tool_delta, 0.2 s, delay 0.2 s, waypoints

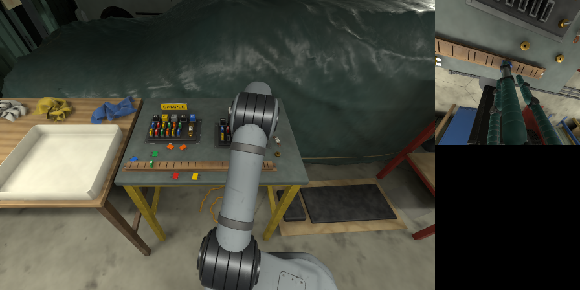R 120 686 531, 0 100 2, 49 -1 87, 44. Base. Head 0 49. Camera 766, 0 75 66, 100 0 0

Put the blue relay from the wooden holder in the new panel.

R495506526 B500501500 E504500
